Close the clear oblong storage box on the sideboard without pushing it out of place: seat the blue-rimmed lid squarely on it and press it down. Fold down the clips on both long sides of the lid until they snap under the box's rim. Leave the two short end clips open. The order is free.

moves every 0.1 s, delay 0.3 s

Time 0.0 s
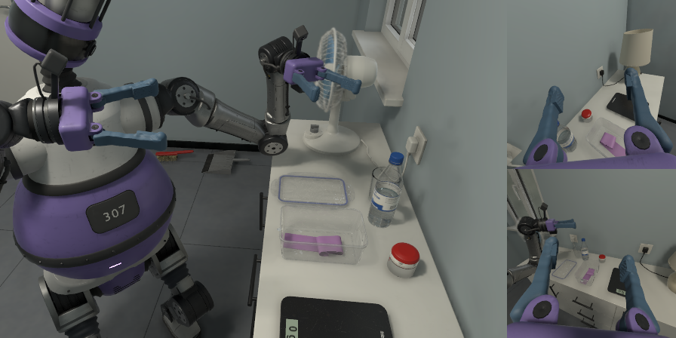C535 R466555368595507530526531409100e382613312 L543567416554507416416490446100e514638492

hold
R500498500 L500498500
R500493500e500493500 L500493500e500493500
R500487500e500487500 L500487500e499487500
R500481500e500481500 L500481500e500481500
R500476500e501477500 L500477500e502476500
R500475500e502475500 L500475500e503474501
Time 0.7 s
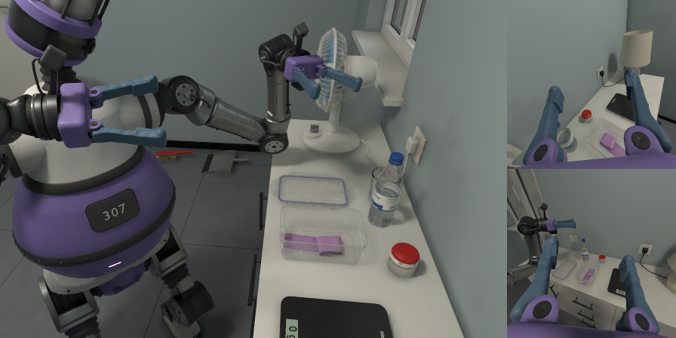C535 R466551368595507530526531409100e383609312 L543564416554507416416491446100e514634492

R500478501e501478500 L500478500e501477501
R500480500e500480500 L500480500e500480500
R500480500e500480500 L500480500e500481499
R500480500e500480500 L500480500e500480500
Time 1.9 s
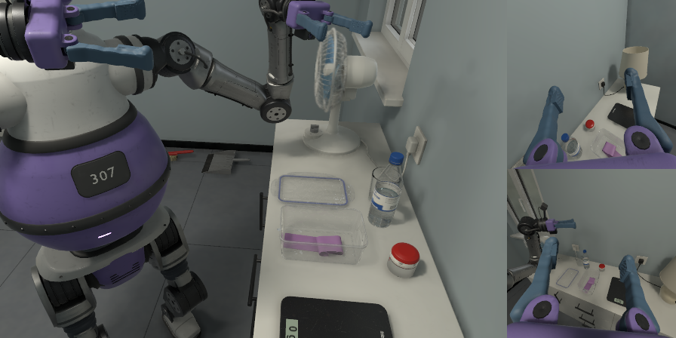C535 R466522368595507530526531409100e383581312 L543534416554507416416491446100e515606493

R500493500 L500493500e497493499
hold
hold
hold
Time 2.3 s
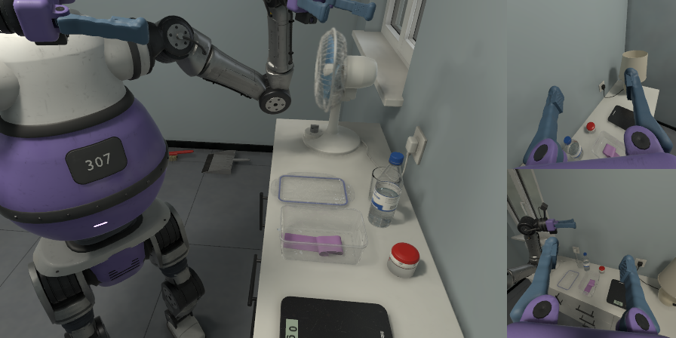C535 R466517369595507530526531409100e382575312 L543530416554507416416491446100e514600492

hold
R499499500 L500501500
L503507502501499502500
L506515505503497504500
L510529510505495507500
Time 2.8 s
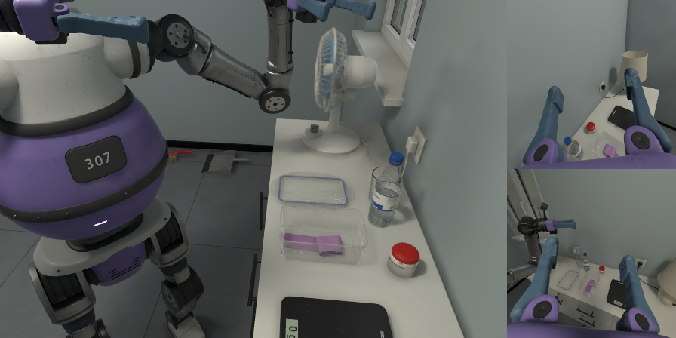C535 R466517369595507530526531409100e382575312 L543530416554507416416491446100e514601492

L513541513507493509500
L514548516508491511500
L513551517509490512500
L511553517509490513500
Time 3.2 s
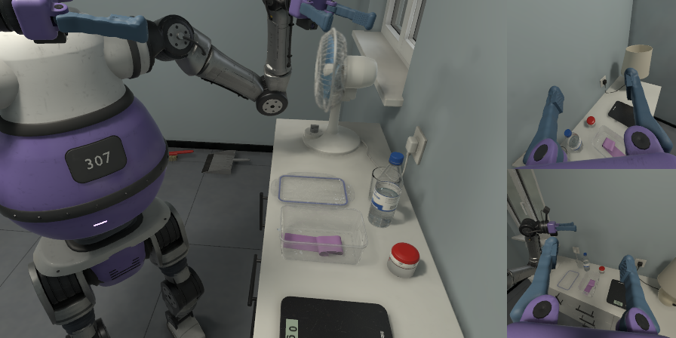C535 R466517368595507530526531409100e382575311 L546539420557516419420487441100e509606494

L508553517509490513500
L505553518510490513500
L503552519510490512500
L500552519510491512500
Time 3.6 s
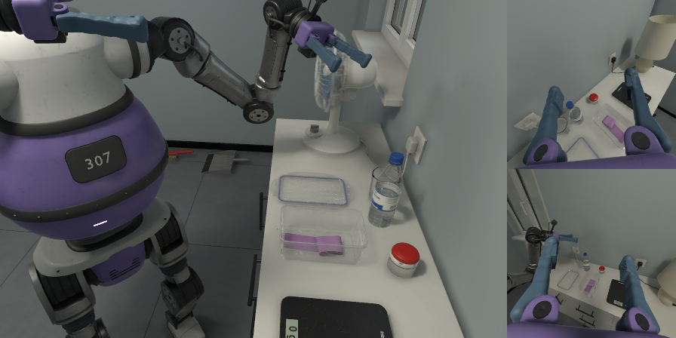C535 R466517368595507530526531409100e382575311 L552562427563536431433482428100e498614498

L497553518509491513500
L495553518509490513500
L492552519509490512500
L489551519509491512500
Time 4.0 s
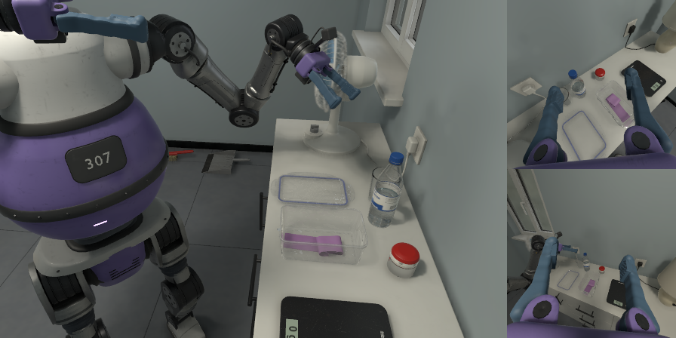C535 R466517368595507530526531409100e382575311 L552585435563557447447482417100e488619503

L487550519509491513500
L486550519509491512500e479500514
L484550519509491512500e481495520
L481549519509491512500e484489523
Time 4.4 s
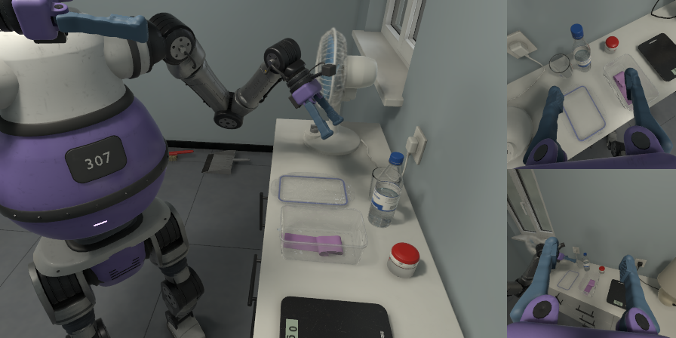C535 R466517369595507530526531409100e382575311 L548611444556576466465485408100e476622507

L479548518509491512500e486488521
L477547518508491511500e488488520
L476545518508492511500e489489519
L477540516506494508500e485493512
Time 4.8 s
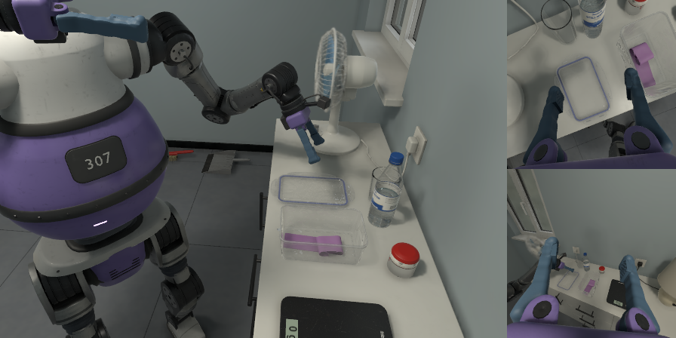C535 R466517369595507530526531409100e382575311 L541630452546587482478492403100e468619516

L479533513504496505500
L485522509502498503500
L492512504
L496506502
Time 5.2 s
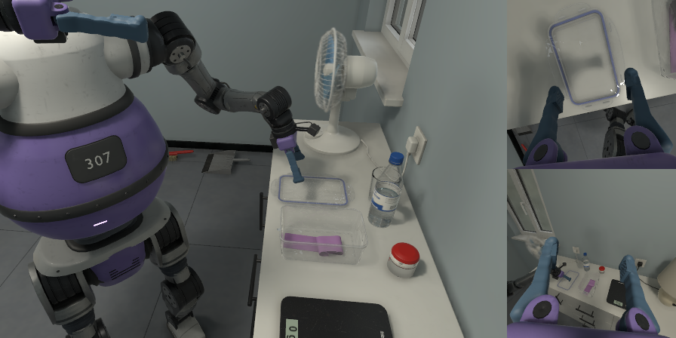C535 R466517369595507530526531409100e382575311 L531649459535594496490499401100e461616522

L498503501
hold
L500501500
hold
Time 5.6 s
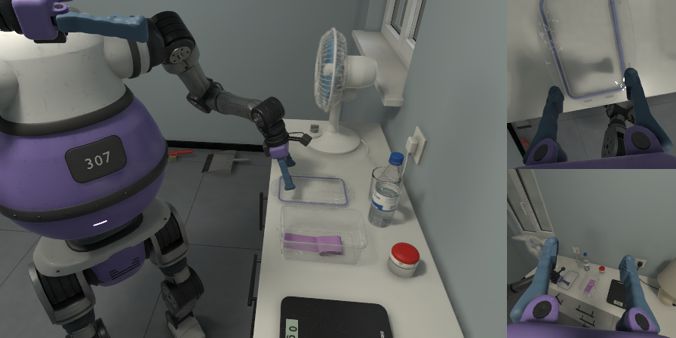C535 R466517368595507530526531409100e382575311 L527654461533594497491500400100e458616523

hold
hold
L501503500
L501508500
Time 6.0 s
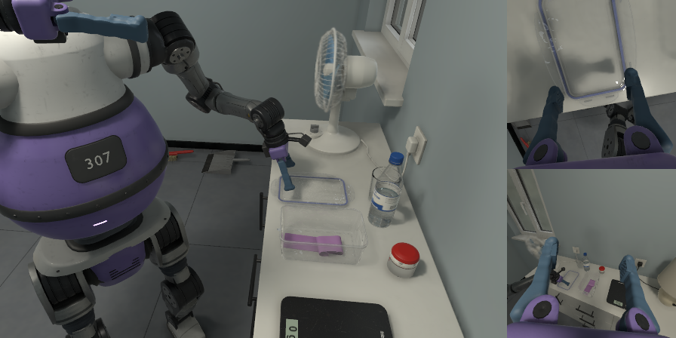C535 R466517368595507530526531409100e382575311 L527655461533594497491500400100e458616523

L501513500
L501515499
L502513499
L502510500
L501509500
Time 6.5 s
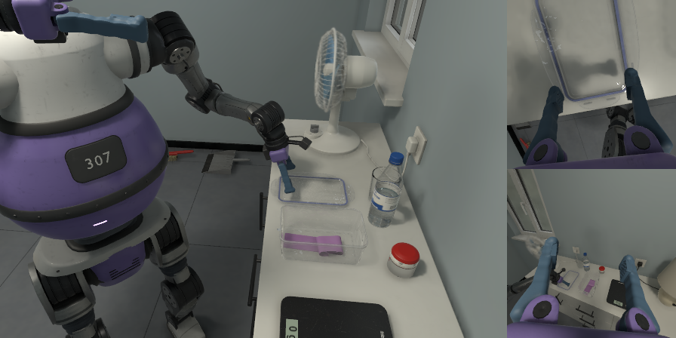C535 R466517368595507530526531409100e382575311 L528659461533594497491500400100e457616522

L499508500
L494505500500501500500
L488504501500501501500
L481505503500500503500
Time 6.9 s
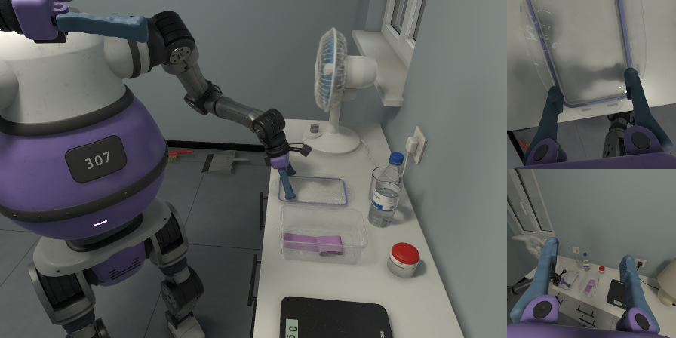C535 R466517368595507530526531409100e382575311 L528663461533594497491500400100e456617522

L477505503
L478504503501500503500
L484504502
L491504502
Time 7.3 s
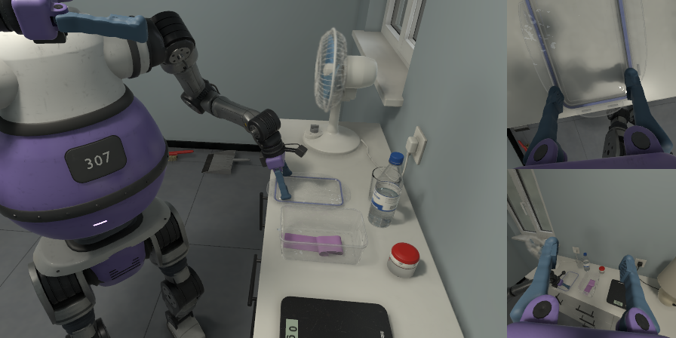C535 R466517368595507530526531409100e382575311 L523663461532595497490500400100e451616523

hold
hold
hold
L497501501
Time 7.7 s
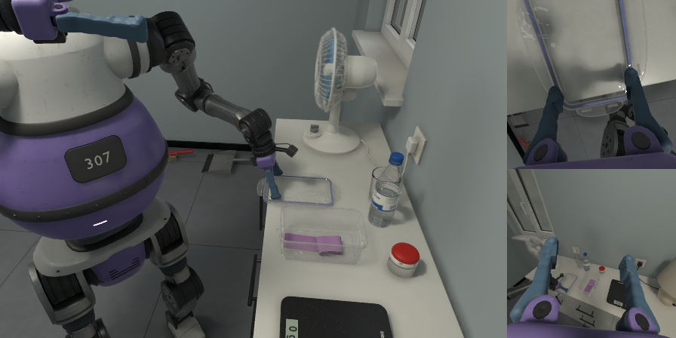C535 R466517368595507530526531409100e382575311 L517663462531595497490500401100e449615524

L494498501
L488496501500500501500
L481495502500500502500
L476497503
L475500503
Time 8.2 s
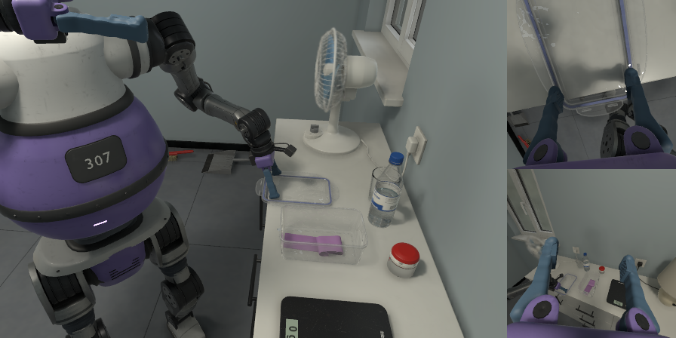C535 R466517369595507530526531409100e382575311 L516663462530595497490500401100e447614525

L480508502500500501500e491489509
L487514501500501501492e513482517
L494516500e521484515
L500513500500500501500e517492507
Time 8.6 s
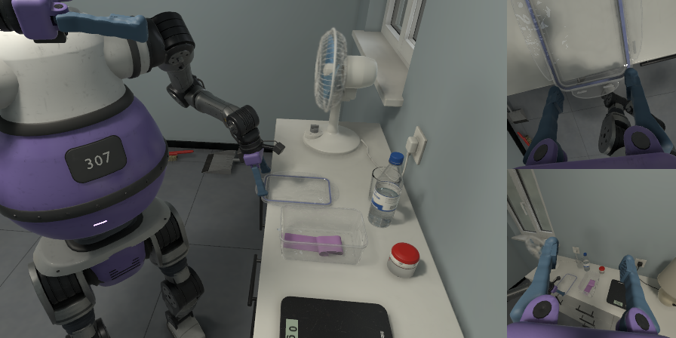C535 R466517368595507530526531409100e382575311 L505662463529596497490500400100e440610528

L505508500
L508502499
hold
L502500500
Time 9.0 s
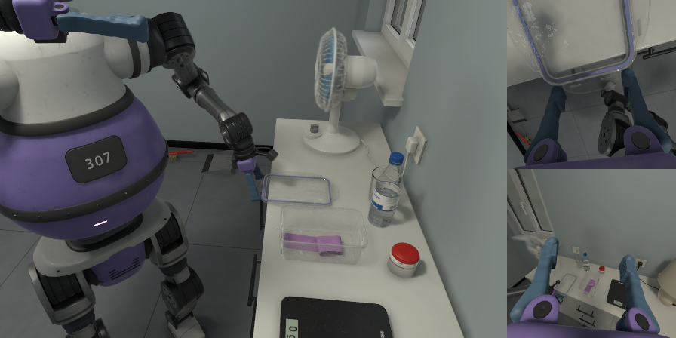C535 R466517368595507530526531409100e382575311 L504668463527596497490500401092e447606532

hold
L500500500500500499460
L500500500500500500460
L500500500500500500460
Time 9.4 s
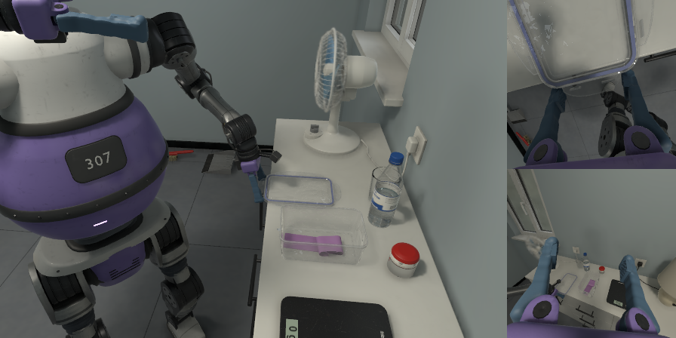C535 R466517368595507530526531409100e382575311 L506668463527596497489500401092e448607532

L500500500500500500490
L500500500500500500490
L500500500500500500490
L500498500
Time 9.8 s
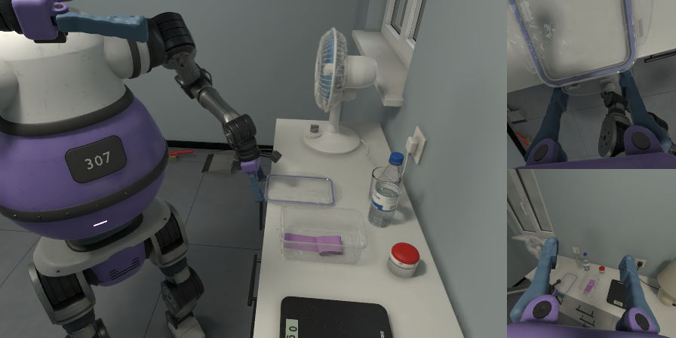C535 R466517368595507530526531409100e382575311 L506668463528596497489500401084e448607532

L500495500
L501490500500500499500
L503483499
L508480499500500499500
L516480498500500498500
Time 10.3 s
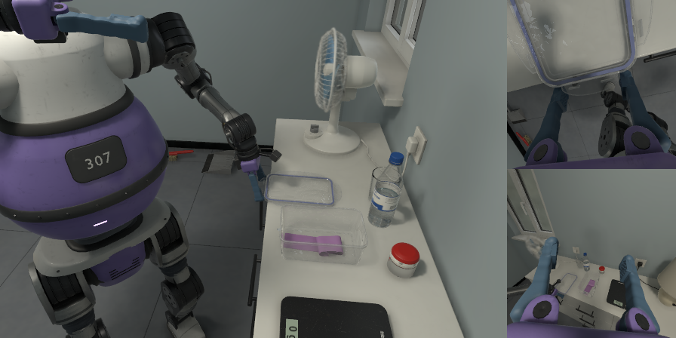C535 R466517368595507530526531409100e382575311 L506667463528596497489500401084e448606532

L519483498500500498500
L517487498
L511493498500500499500
L505497499
